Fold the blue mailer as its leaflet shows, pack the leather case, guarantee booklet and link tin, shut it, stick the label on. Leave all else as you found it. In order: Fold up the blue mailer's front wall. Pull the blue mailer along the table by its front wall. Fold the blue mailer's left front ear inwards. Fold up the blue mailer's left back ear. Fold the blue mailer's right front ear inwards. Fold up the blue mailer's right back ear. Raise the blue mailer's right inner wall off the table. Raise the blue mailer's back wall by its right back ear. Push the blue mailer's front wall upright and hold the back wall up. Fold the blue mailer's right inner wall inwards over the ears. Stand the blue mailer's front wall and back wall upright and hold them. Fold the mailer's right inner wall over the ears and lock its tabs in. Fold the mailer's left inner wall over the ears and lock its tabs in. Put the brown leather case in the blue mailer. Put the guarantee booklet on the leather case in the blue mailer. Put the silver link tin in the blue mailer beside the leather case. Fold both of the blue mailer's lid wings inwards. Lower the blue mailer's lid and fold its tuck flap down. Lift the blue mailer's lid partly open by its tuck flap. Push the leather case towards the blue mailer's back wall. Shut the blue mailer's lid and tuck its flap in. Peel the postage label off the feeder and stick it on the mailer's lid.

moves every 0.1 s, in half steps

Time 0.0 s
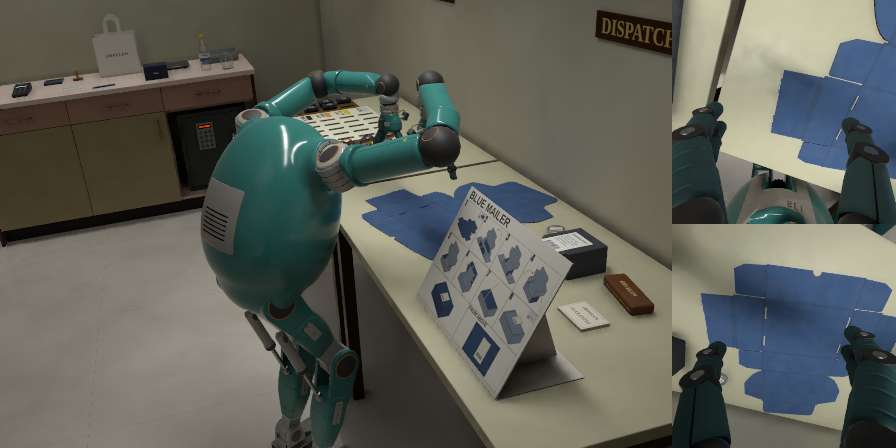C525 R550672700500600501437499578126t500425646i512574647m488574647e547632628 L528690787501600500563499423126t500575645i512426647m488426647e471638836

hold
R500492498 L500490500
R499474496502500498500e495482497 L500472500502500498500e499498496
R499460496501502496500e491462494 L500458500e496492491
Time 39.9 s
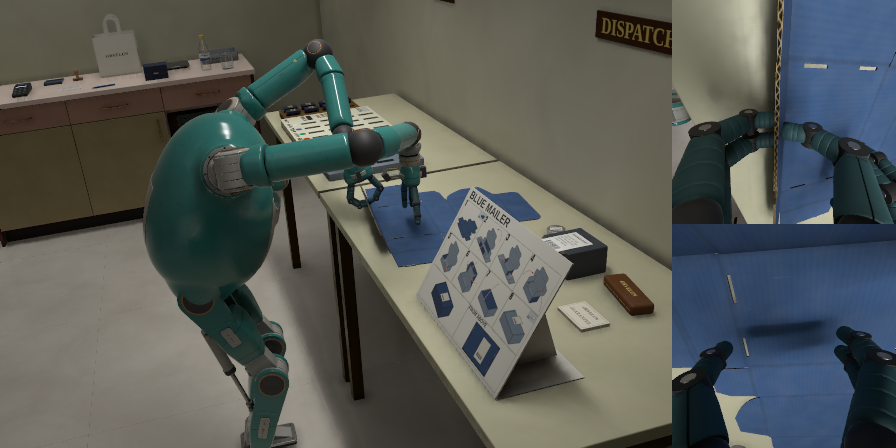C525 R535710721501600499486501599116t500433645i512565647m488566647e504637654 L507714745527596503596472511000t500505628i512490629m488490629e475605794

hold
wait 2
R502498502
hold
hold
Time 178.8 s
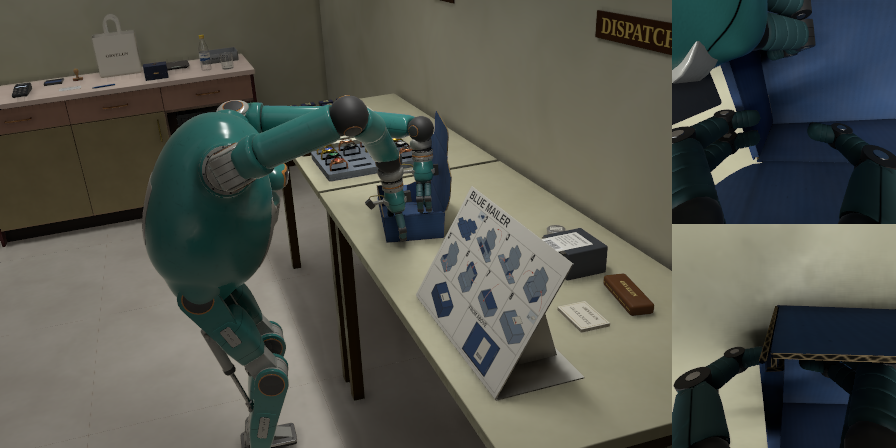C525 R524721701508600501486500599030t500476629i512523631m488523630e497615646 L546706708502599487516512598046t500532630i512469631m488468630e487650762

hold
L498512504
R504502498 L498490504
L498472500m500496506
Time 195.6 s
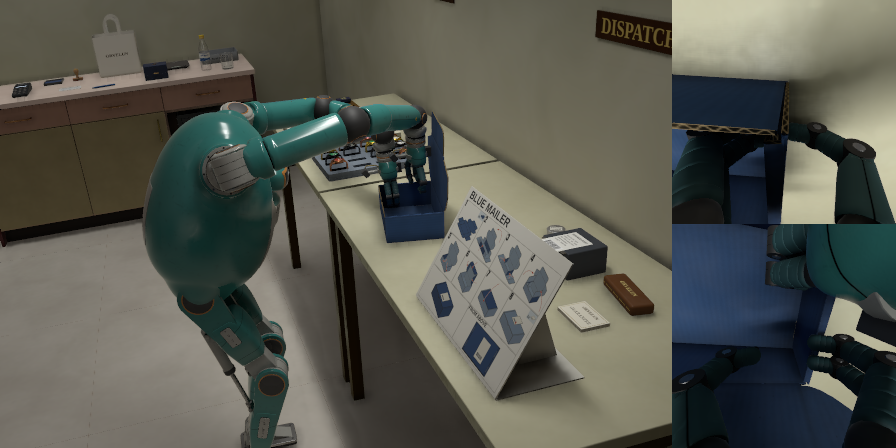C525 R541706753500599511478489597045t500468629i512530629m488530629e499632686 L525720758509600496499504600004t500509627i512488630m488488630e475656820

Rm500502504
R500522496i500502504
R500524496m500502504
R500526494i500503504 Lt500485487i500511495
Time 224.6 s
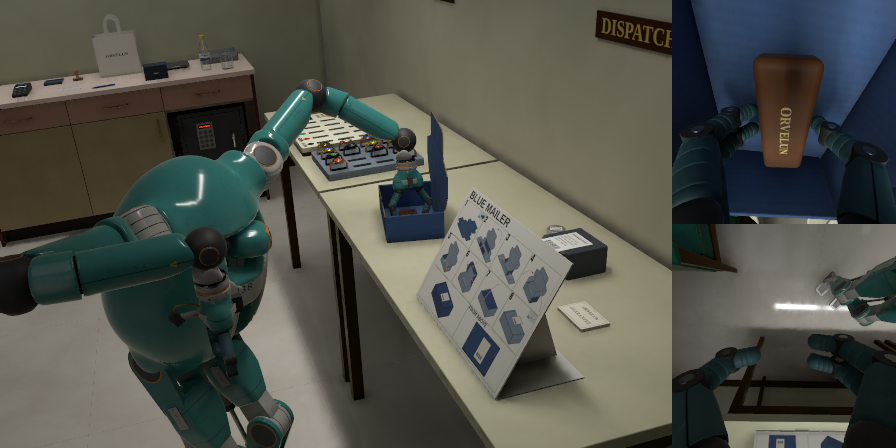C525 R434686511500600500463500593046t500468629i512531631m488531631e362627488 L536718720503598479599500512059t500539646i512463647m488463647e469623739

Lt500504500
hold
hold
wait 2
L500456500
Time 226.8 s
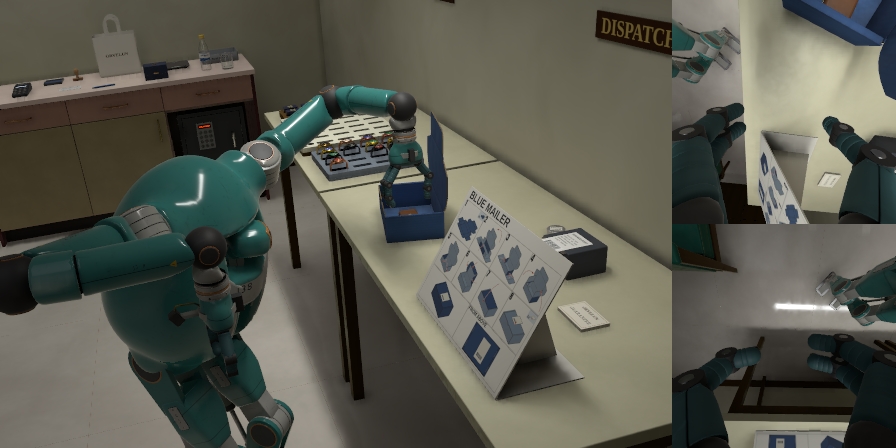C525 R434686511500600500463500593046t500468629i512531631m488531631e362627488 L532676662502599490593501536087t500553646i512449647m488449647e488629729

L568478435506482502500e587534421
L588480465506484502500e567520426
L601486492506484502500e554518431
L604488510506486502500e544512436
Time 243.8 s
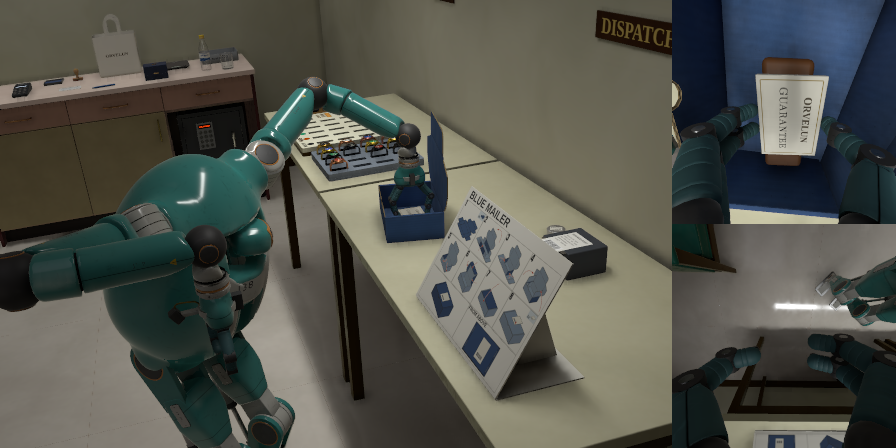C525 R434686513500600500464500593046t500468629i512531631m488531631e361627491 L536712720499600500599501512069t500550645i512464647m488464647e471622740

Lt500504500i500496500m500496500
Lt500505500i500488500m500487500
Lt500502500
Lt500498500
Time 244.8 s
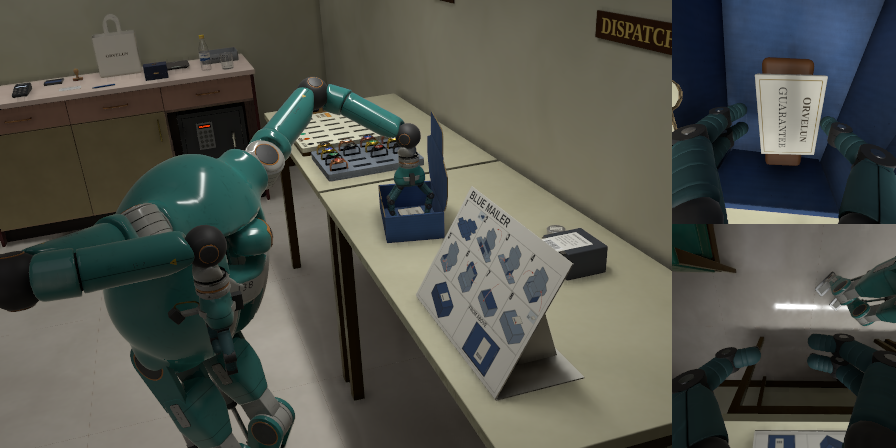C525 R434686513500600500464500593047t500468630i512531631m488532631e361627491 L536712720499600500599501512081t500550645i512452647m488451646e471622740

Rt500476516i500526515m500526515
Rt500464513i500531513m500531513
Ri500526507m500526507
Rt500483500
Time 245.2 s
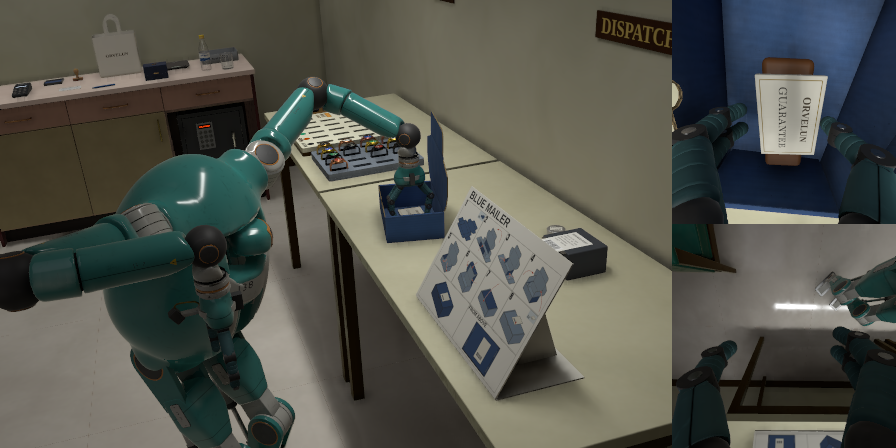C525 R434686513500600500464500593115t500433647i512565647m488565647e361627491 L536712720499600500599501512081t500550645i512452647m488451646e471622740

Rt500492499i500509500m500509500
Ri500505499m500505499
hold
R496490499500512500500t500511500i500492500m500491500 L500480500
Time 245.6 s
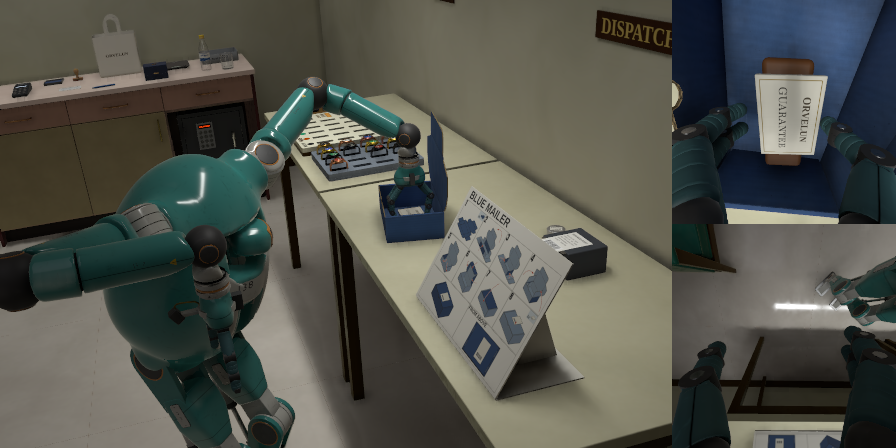C525 R434686513500600500465500594126t500425646i512573647m488573647e361627491 L536712720499600500599501512081t500550645i512452647m488451646e471622740

R491474496501536498500t500512500i500488500m500488500 L500444500
R485462494500552496500t500510499i500489499m500489499 L496418500
R483460493500556496500t500507499i500490499m500490499 L489414500
R485460494501556498500t500506500i500489500m500489500 L473426498
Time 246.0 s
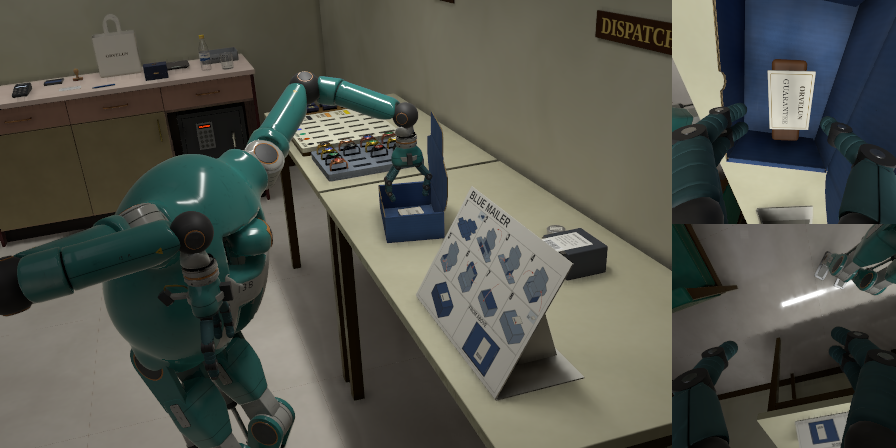C525 R431678512503600499502501600101t500440646i512558646m488558646e357629492 L534695720500600500599500512081t500550645i512452647m488451646e466618741

R485460494501556498500t500506500i500488500m500488500 L446446496500498500500
R486460492499556497500t500506500i500488500m500488500 L435458496
R485458494499558497500t500507500i500489500m500489500 L442454494498496499500e440478504
R485460494501554498500t500508500i500495500m500495500 L460458493498496499500
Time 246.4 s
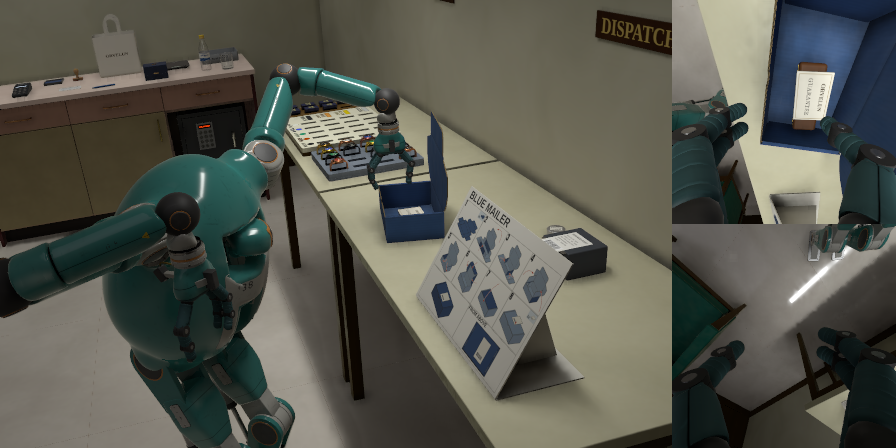C525 R427669510505600497543501590079t500447646i512544647m488544647e354630493 L522685719500600500599500515081t500550645i512452647m488451646e453612742

R489466496501548498500t500508500i500496500m500496500 L476472495500496500500
R491474494501536498500t500509500i500498500m500498500 L488486497
R495484496500524500500t500504500i500492500m500492500
R496490499500514500500t500499500i500499500m500499500
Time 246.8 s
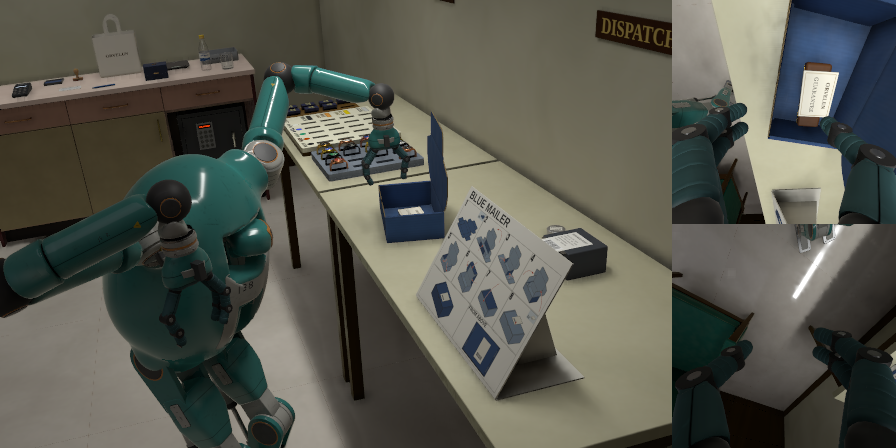C525 R426664509505600496563500577067t500456646i512539647m488539647e354631493 L520682718501600500599499516081t500550645i512452647m488451646e449610742

Rt500503500i500498500m500498500
R500500500t500502500i500503500m500503500
hold
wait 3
R502500501
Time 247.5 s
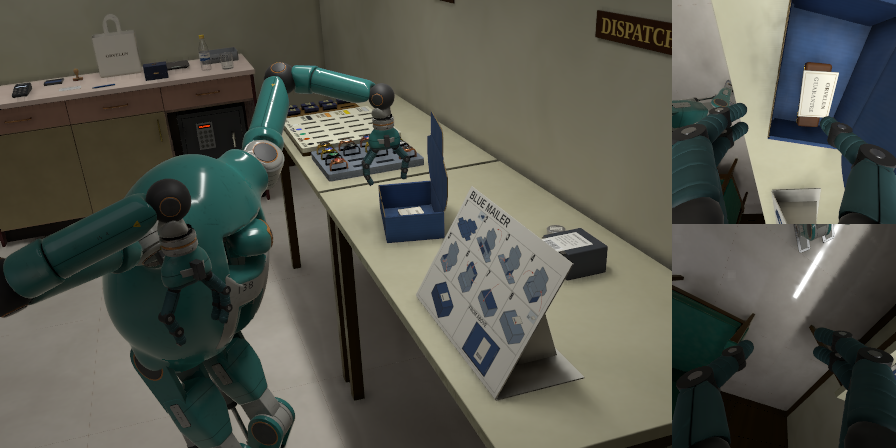C525 R426664509505600496564500577067t500457646i512541647m488541647e354631493 L520682719500600500599500516081t500550645i512452647m488451646e449610742

hold
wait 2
B501501501
B502504506
B503507512
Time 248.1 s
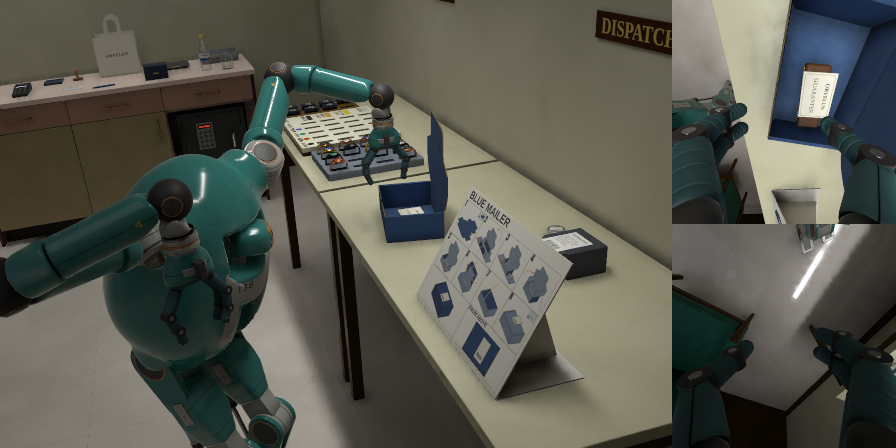C525 R427664510505600496564500577067t500457646i512541647m488541647e355630493 L519682720500600500599500517081t500550645i512452647m488451646e449610743

B505511518
B506515525
L501500503 B508519531
B509523536
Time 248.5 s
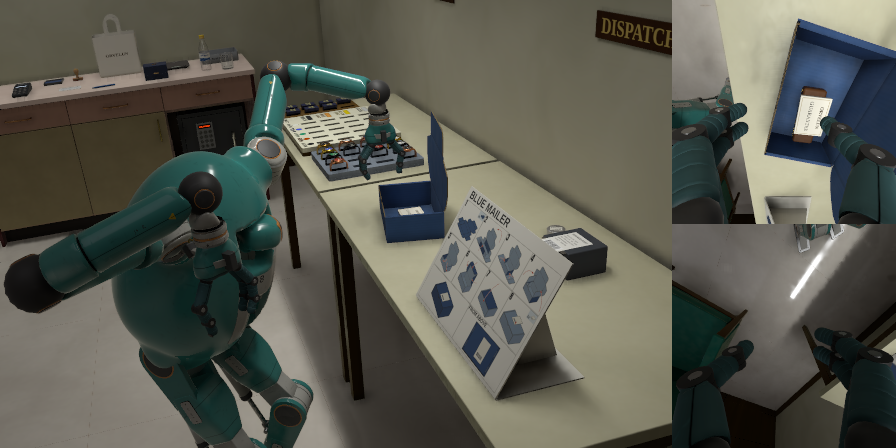C525 R440664517506600496558500581067t500457646i512541647m488541647e369630495 L517682733500600500597500524081t500550645i512452647m488451646e445610750

R501500503 B510526541
B511528546
B513531550
B513533554
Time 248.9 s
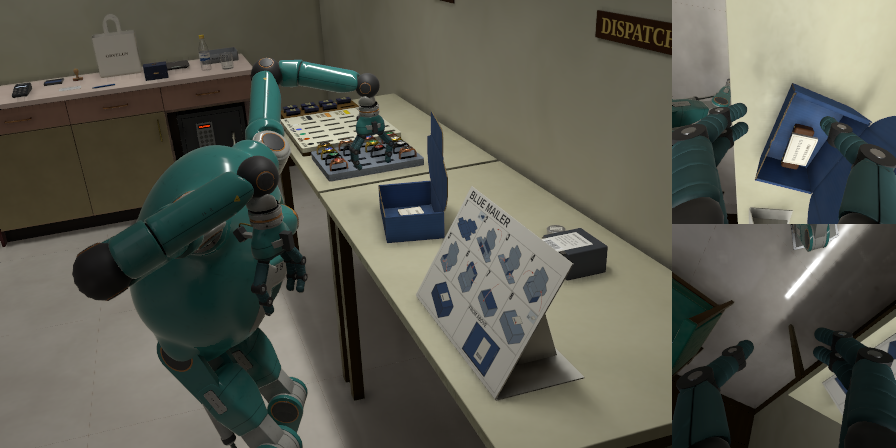C525 R463664533506600497546500589067t500457646i512541647m488541647e396630501 L510682757501600500593500537081t500550645i512452647m488451646e437610765

B514535557
B514537560
B515538562
B515539563
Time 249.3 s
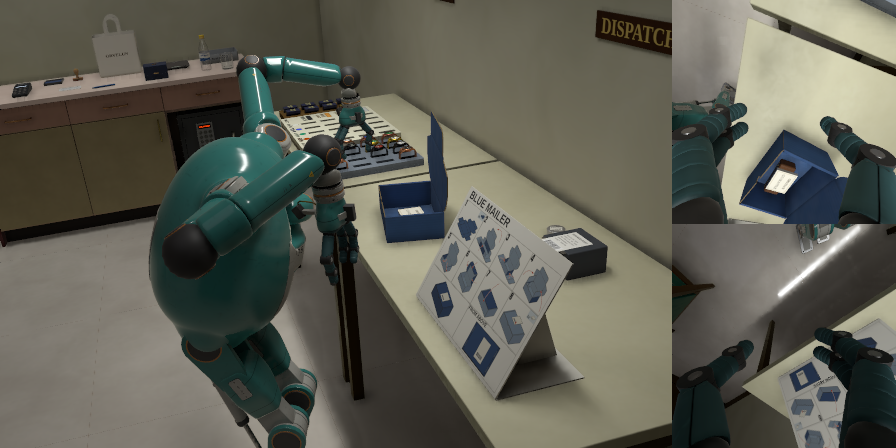C525 R490664558506600498530500595067t500457646i512541647m488541647e430630515 L496682787500600500585500553081t500550645i512452647m488451646e422610781

B515540563
B515540563
B515539563
B514538562
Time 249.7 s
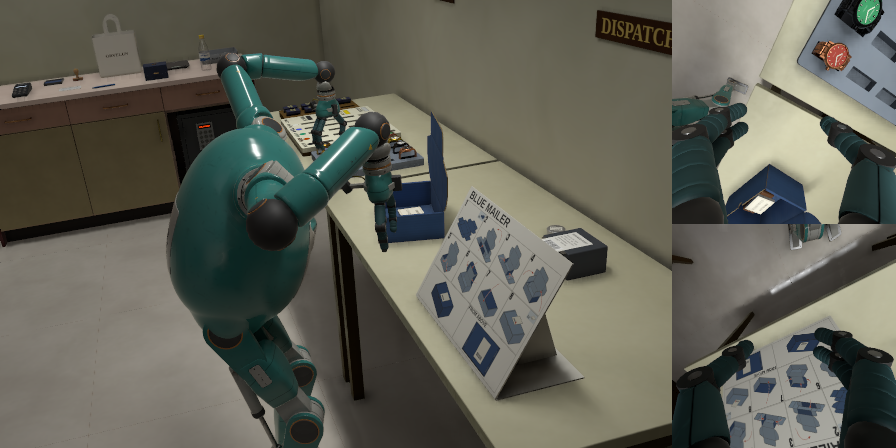C525 R514664590506600499511500599067t500457646i512541647m488541647e463630536 L476682816500600500573500568081t500550645i512452647m488451646e404610796

B514537560
B514536558
B513533554
B512531550
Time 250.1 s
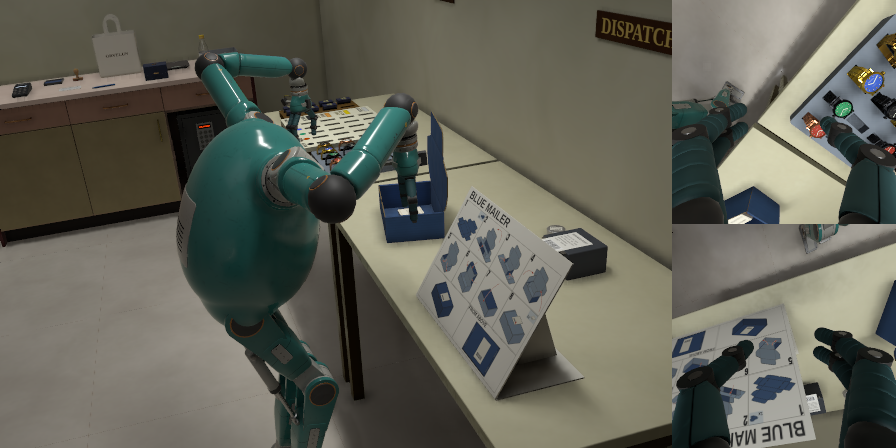C525 R529664623506600500493500600067t500457646i512541647m488541647e488630561 L452682839500600500560500580081t500550645i512452647m488451646e385610806

B511528546
B510525541
B509522536
B508519531
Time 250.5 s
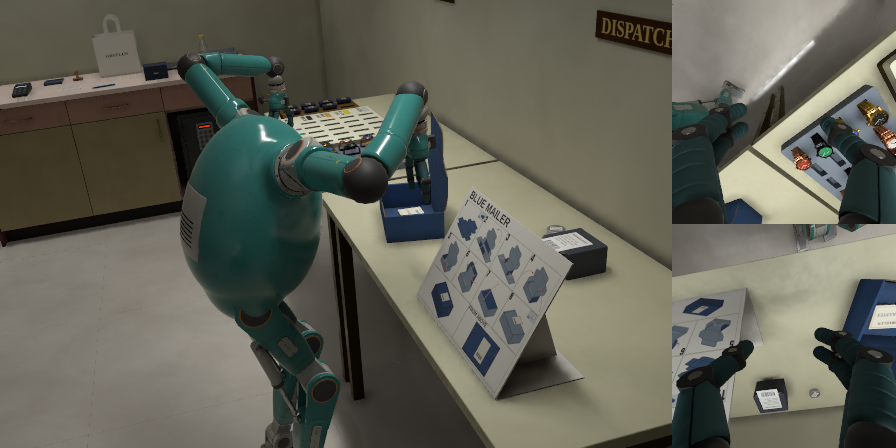C525 R536664645506600501482500598067t500457646i512541647m488541647e504630581 L434682851500600500551500586081t500550645i512452647m488451646e370610811

B507515525
B505511519
B503507512
B501504505
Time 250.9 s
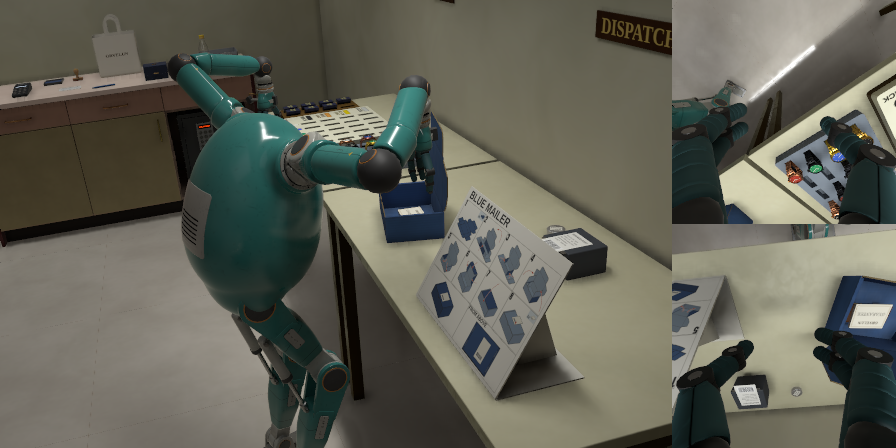C525 R539664660506600502475500597067t500457646i512541647m488541647e511630591 L423682858500600500544500590081t500550645i512452647m488451646e363610813

hold
hold
hold
hold
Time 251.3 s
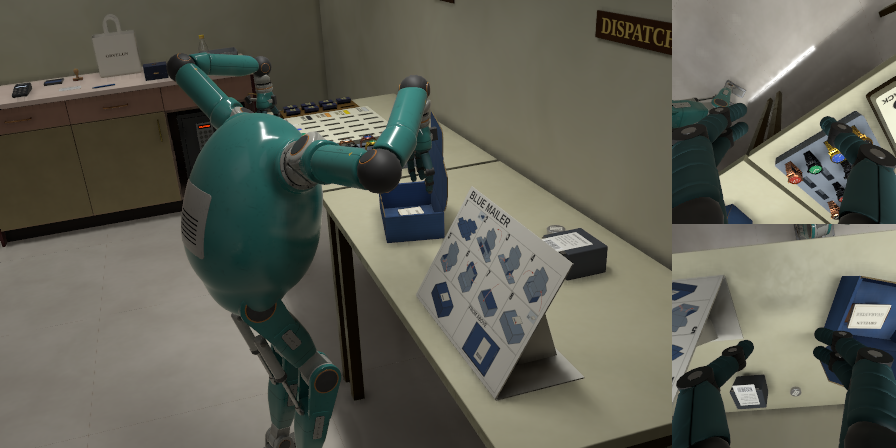C525 R539664660506600502475500597067t500457646i512541647m488541647e511630592 L423682857500600500544500590081t500550645i512452647m488451646e363610813

hold
hold
E489501
E464502
E430504
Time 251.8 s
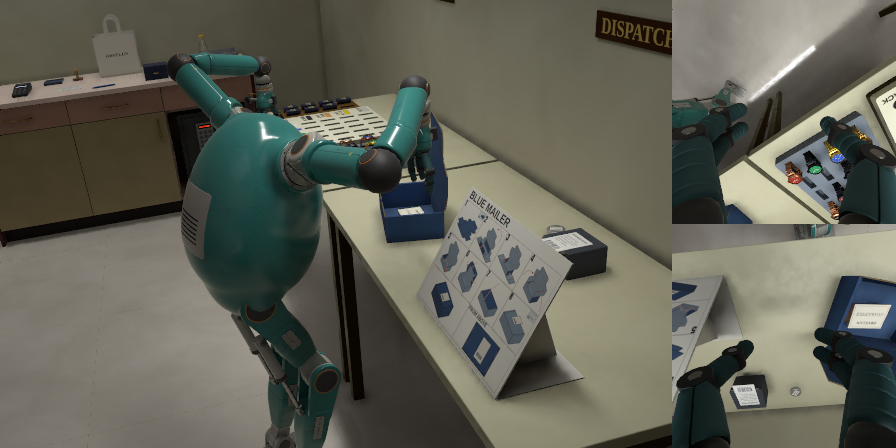C525 R539664660506600502475500597067t500457646i512541647m488541647e511630592 L422682858500600500544500590081t500550645i512452647m488451646e363610813

E398506
E374507
E364508
E370508
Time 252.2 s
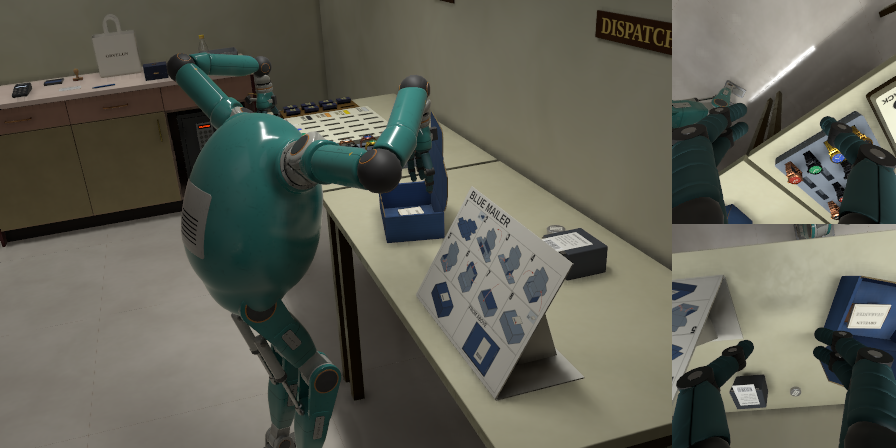C525 R539664660506600502475500597067t500457646i512541647m488541647e511630592 L422682858500600500544500590081t500550645i512452647m488451646e363610813

E390507
E422505
hold
hold
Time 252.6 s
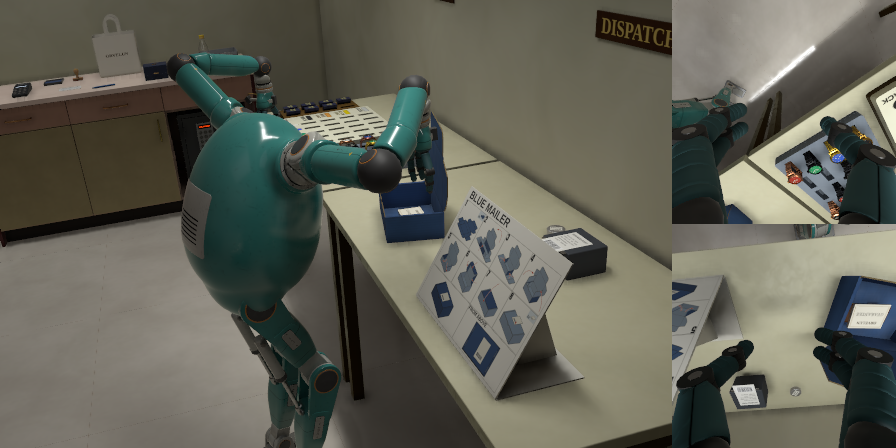C525 R539664660506600502475500597067t500457646i512541647m488541647e511630592 L422682858500600500544500590081t500550645i512452647m488451646e363610813

hold
hold
hold
hold
hold
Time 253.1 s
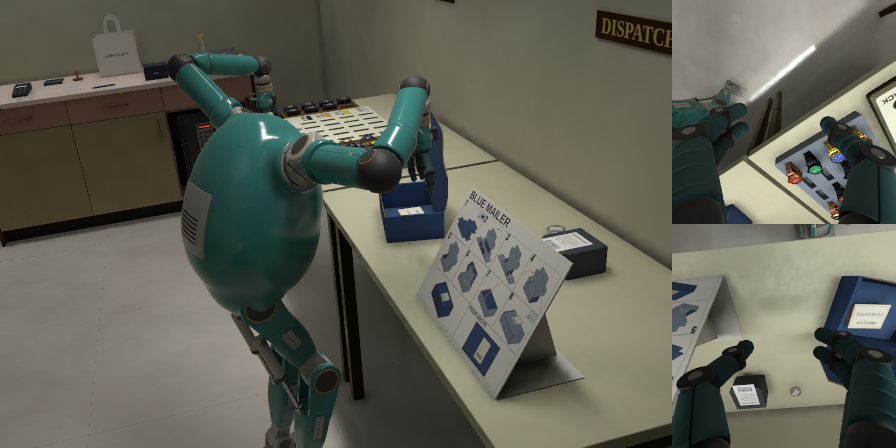C525 R539664660506600502475500597067t500457646i512541647m488541647e511630592 L422682858500600500544500590081t500550645i512452647m488451646e363610813

R542498502501500498500 L540498486500508500500t500493500i500507500m500508500
R585494504500500494500 L580496472500514500500t500489500i500511500m500513500
R603496507500500494500 L600496467500518500500t500490500i500511500m500513500
R602498509500500494500 L600496467500518500500t500493500i500512500m500512500
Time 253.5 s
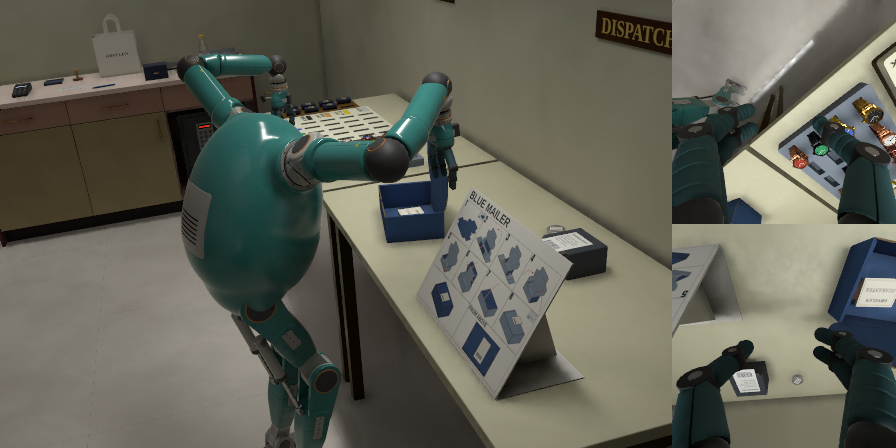C525 R556663662509600503474500597067t500457646i512541647m488541647e515626595 L439681852500600500553500585060t500540646i512462647m488464646e369614821

R599502510501500492500 L595496467500518500500t500489500i500512500m500512500
R598506514501500492500 L595496467500518500500t500489500i500512500m500510500
R597516522501500492500 L597496468500518500500t500489500i500506500m500505500
R595524528501500492500 L597496468498518499500t500495500i500505500m500504500
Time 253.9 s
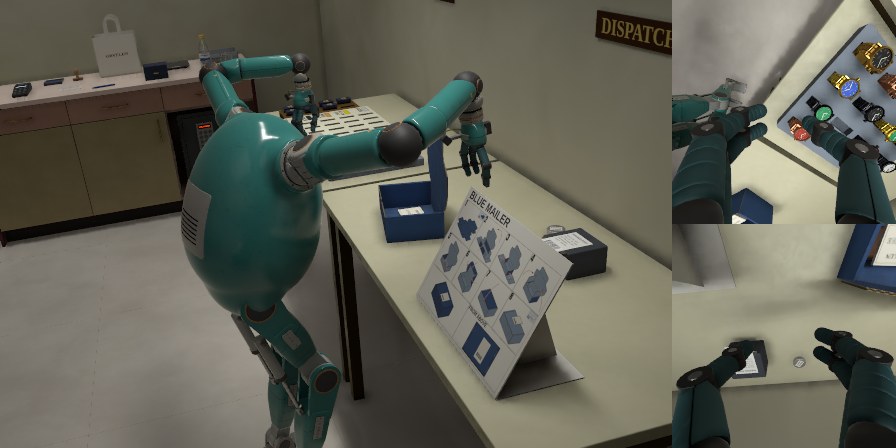C525 R577665666513599504474500597067t500457646i512541647m488541647e523621603 L460680845500600500564500577037t500528646i512473647m488474646e383623834

R591532530501500492500 L595496467498518499500t500498499i500503499m500502500
R585536535501500492500e540480551 L595494467500516500500t500495498i500506498m500505499
R583540536501500492500 L595494467500516500500t500499500i500501500m500501500e602532526
R584538538501500492500 L597496468500518500500e605528517
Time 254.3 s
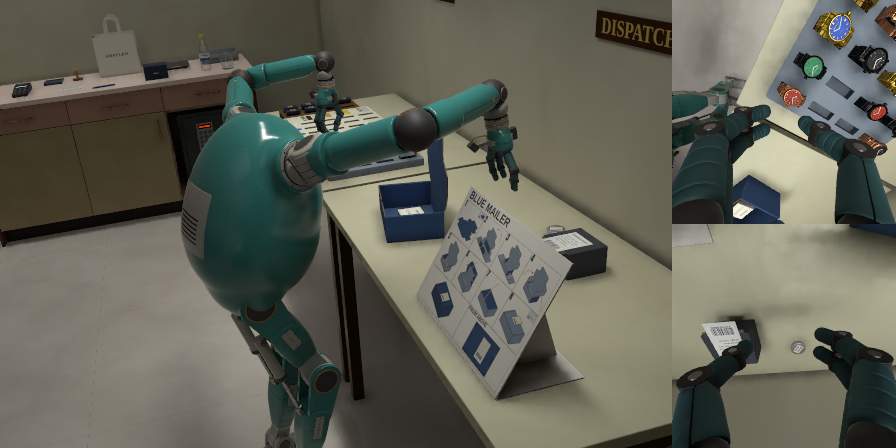C525 R596673674518598505474500597067t500457646i512541647m488541647e532617614 L481679838500600500573500568031t500525645i512477646m488477646e404633842

R584542538500500494500 L597496468500518500500i500498501e607528509
R584542538501500492500 L595496467500518500500e604522499
R582540537501500492500 L595496467501518498500m500499500
R582540537501500492500 L594496469501518498500
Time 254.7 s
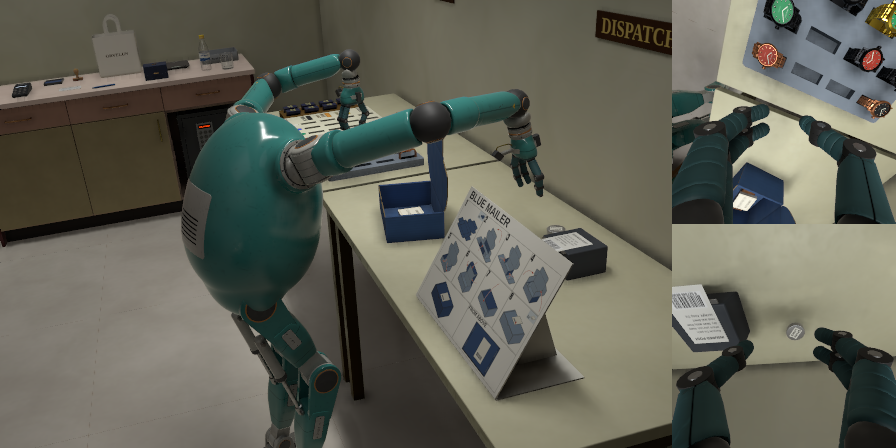C525 R614682683522597505474500597068t500457646i512541647m488541647e542617629 L502678831500600500582500557033t500526645i512476647m488476646e428638842

R581544539 L585498472500516500500
R579546539502498494500 L573496475500514500500
R569558532501498492500 L552498482501510498500e548494483
R557568525 L531498489e526488489
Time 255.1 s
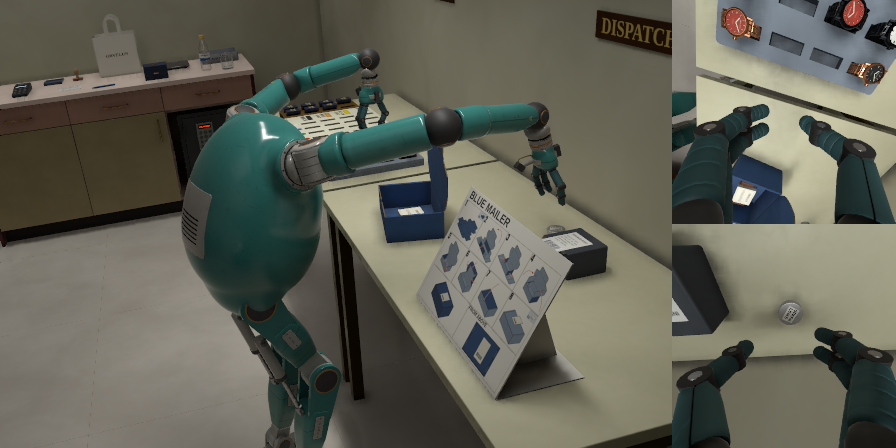C525 R630694691525597507473500596068t500457646i512541647m488541647e550626645 L516677826500600500587500549033t500526645i512476647m488476646e444639838

R536572517 L513498494e510492496
R520568510502500496500 L504500500500500500500
R509554504
R506530502 L498498499
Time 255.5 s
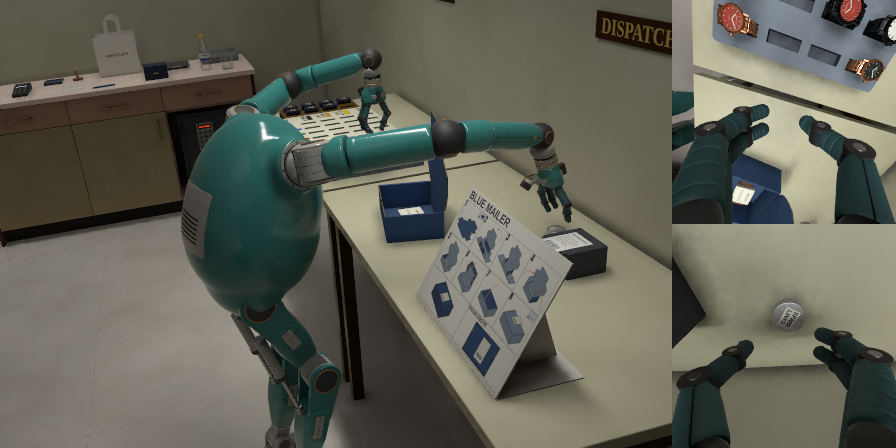C525 R633706693526596508473500596068t500457646i512541647m488541647e554635652 L517677826500600500587500549033t500526645i512476647m488476646e446638837

R502514501
R500504500
hold
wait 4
R501500498
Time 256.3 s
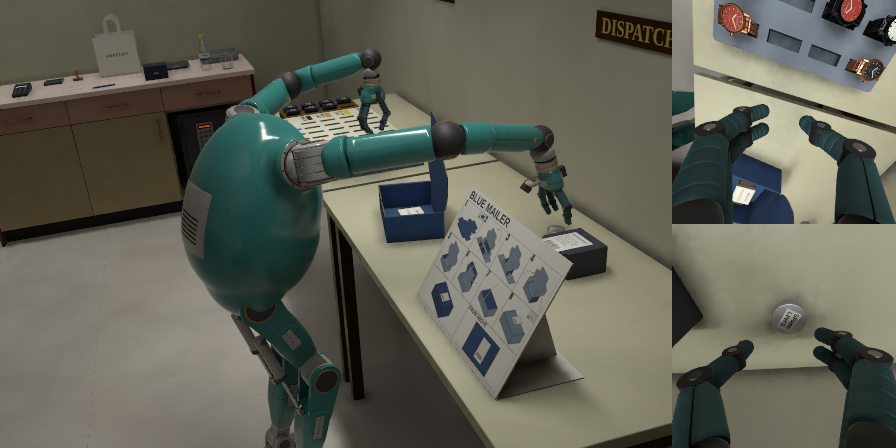C525 R634708693527596508474500596068t500457646i512541647m488541647e554636652 L517677826500600500587500549033t500526645i512476647m488476646e445638837

hold
hold
hold
R493524506498500499500e500502504
R487550510e502510505
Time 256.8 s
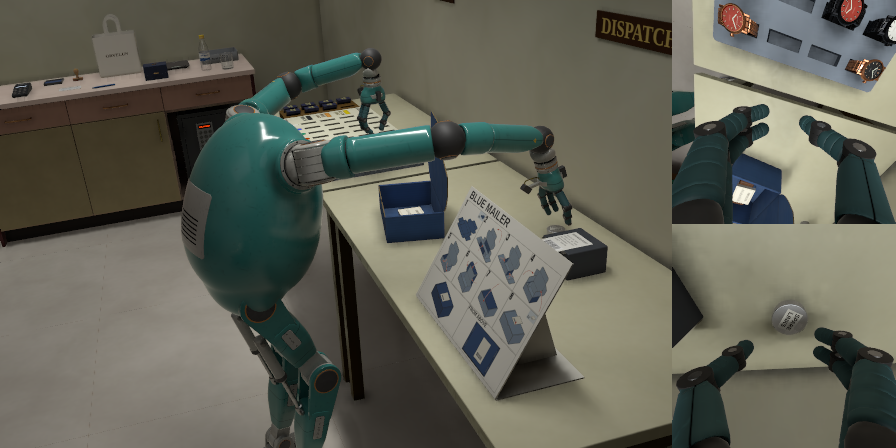C525 R633710693527596507474500596068t500457646i512541647m488541647e554637653 L517677826500600500587500549033t500526645i512476647m488476646e445637837

R491556507
R497546501
R502522501
hold
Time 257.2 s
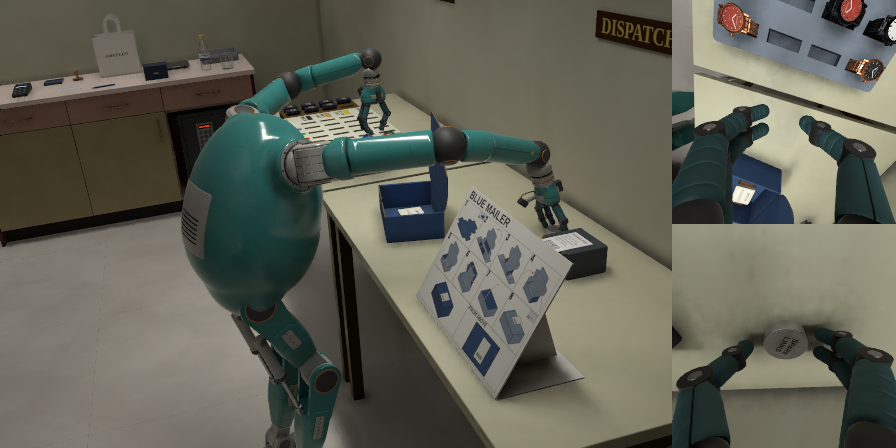C525 R632720694527596507474500596067t500457646i512541646m488541647e554640654 L517677826500600500587500549033t500526645i512476647m488476646e445638837

L500500500
Rt500504500i500496500m500496500
Rt500505500i500495500m500495500
Rt500505500m500495500
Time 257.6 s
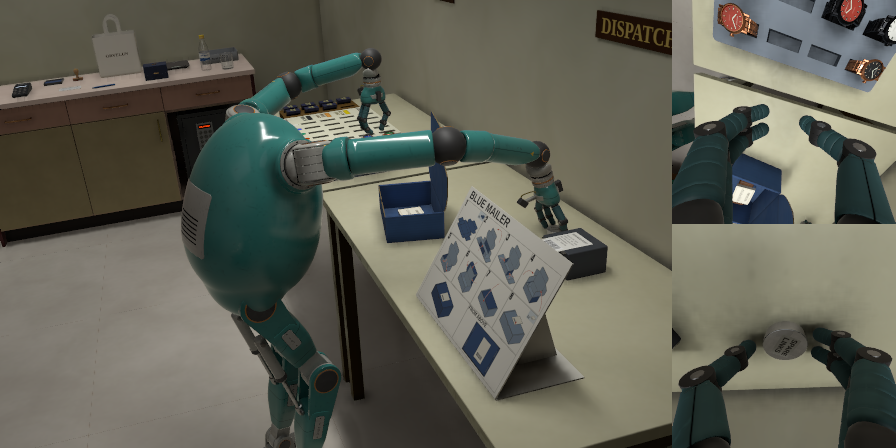C525 R632720694527596507474500596061t500460646i512539646m488538647e554641654 L517677826500600500587500549033t500526645i512476647m488476646e445637837

Rt500505500i500495500m500495500
Rt500505500i500495500m500495500
Rt500505500i500495500m500495500
Rt500505500i500495500m500495500
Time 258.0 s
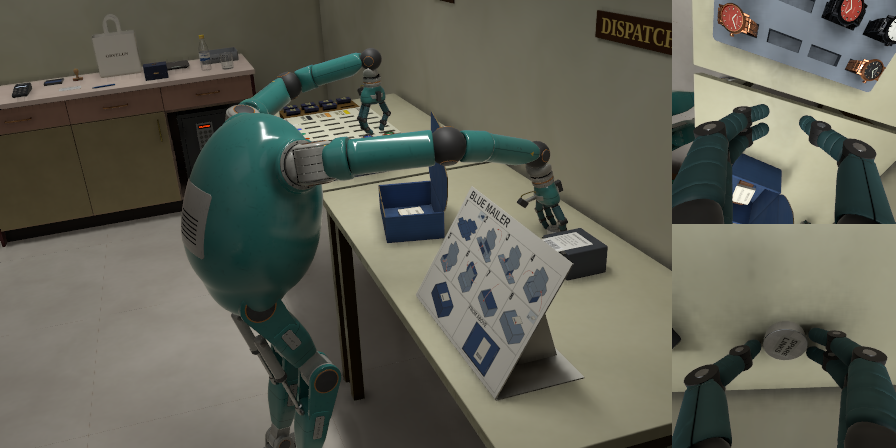C525 R632720694527596507474500596050t500466646i512534647m488532647e554641654 L517677826500600500587500549033t500526645i512476647m488476646e445638837

Rt500506500i500495500m500495500
Rt500506500i500495500m500495500
Rt500506500i500495500m500495500
Rt500502499i500499500m500499500
Rt500506498i500497499m500496499
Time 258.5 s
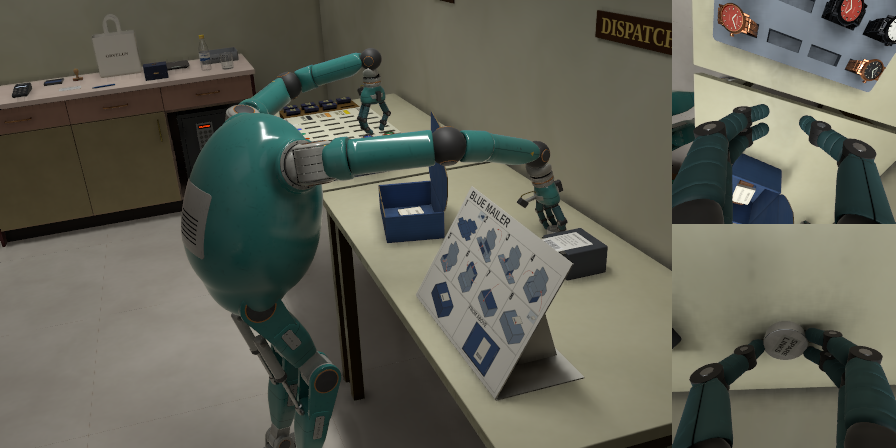C525 R632719694527596507474500596043t500470646i512531647m488530647e554641654 L517677826500600500587500549033t500526645i512476647m488476646e445638837

Rt500510497i500494499m500493498
Rt500513496i500491498m500490497
Rt500512497m500491498
hold
Rm500491498
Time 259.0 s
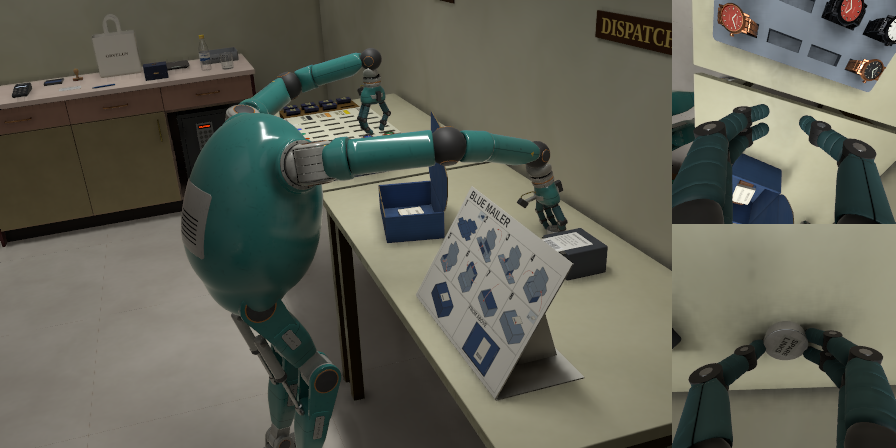C525 R632720694527596507474500596042t500472645i512531646m488529646e554641654 L517677826500600500587500549033t500526645i512476647m488476646e445638837

hold
hold
R500456500
R499414502
R497392501500498500500e489444489
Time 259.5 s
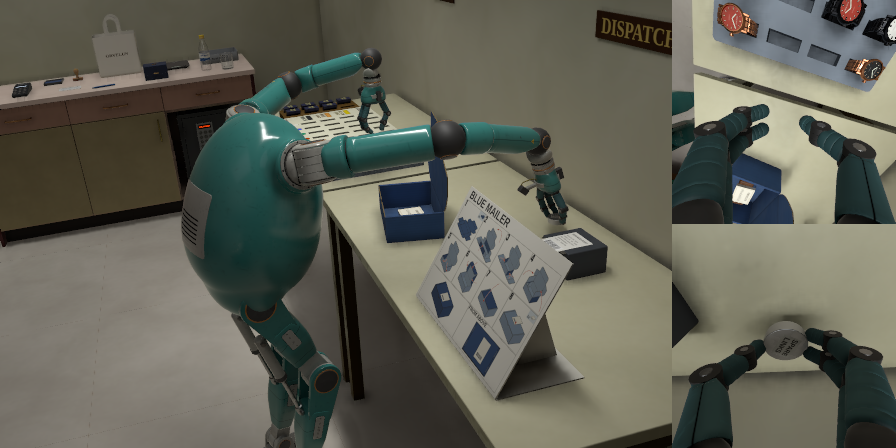C525 R632708694527596507473501596042t500471645i512531646m488529646e554636652 L517677826500600500587500549033t500526645i512476647m488476646e445637837

R490402503499494502500e489448491
R483410506499482502500e488454482
R474424511499470502500e488464476
R466436514499460502500e487468473
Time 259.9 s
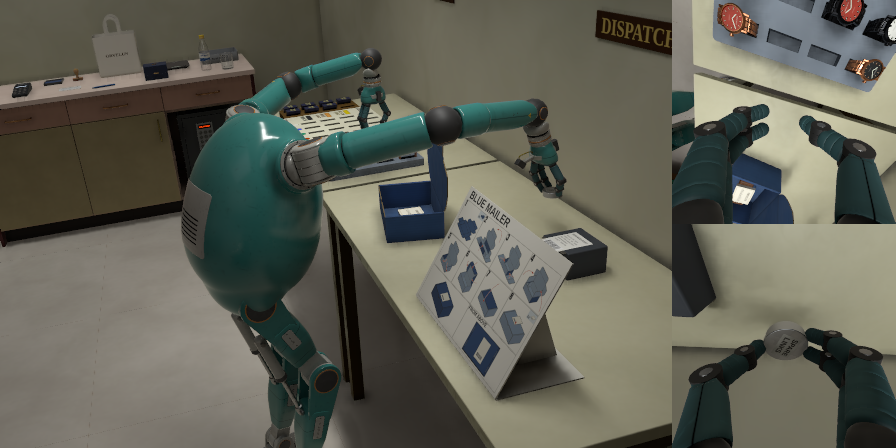C525 R628689696525596511458501591042t500471645i512531646m488529646e551626648 L517677826500600500587500549033t500526645i512476647m488476646e445638837

R460452514497452503500
R459462516497450503500
R459468516498452504500
R459468516498452504500
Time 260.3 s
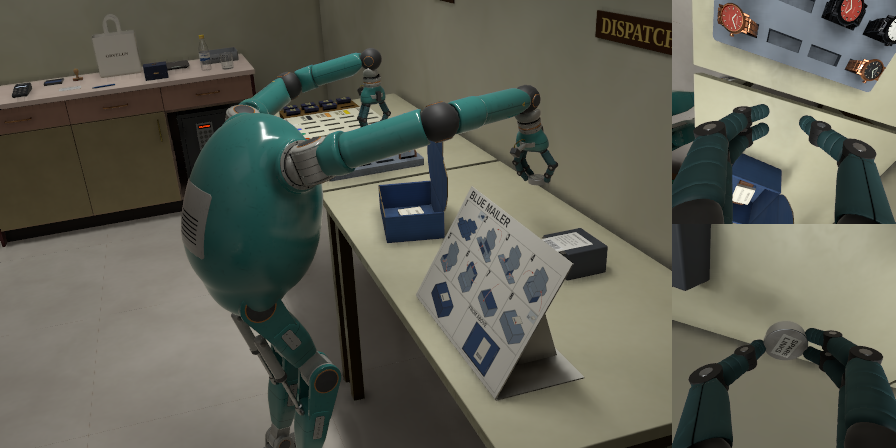C525 R618680699518597517428502569042t500471645i512531646m488529646e549622643 L517677826500600500587500549033t500526645i512476647m488476646e445638837

R459466516499450502500
R459468516497450501500e492486488
R459468516497450503500e491484494
R460468518497452503500
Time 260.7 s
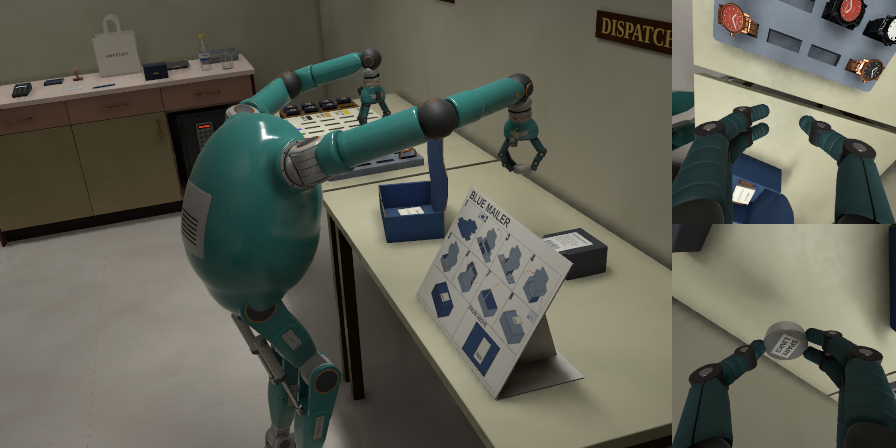C525 R609673702510597521407502537042t500471645i512531646m488529646e547619640 L517677826500600500587500549033t500526645i512476647m488476646e445637837

R460468518498452504500
R458466518499450502500
R459468516497452501500
R464470515497456503500
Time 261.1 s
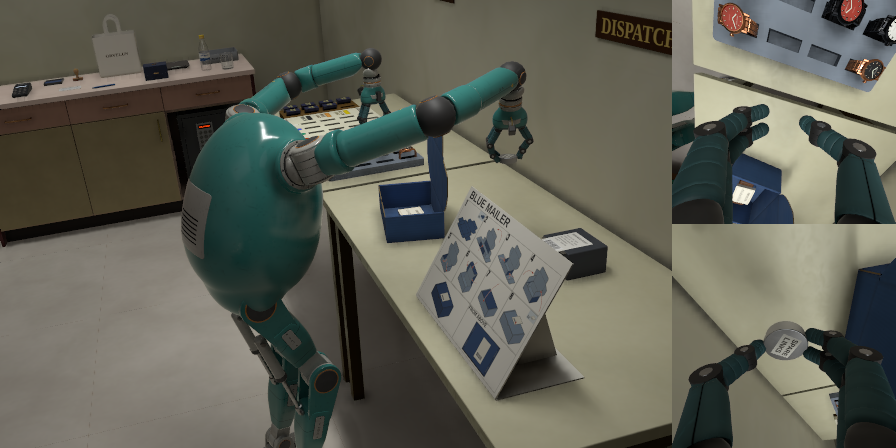C525 R600666706502598521400501502042t500472645i512531646m488529646e546617639 L517677825500600500587500549033t500526645i512476647m488476646e445637837

R471476514498462504500
R479484509499474502500
R487490506500484500500e499490502
R493494501
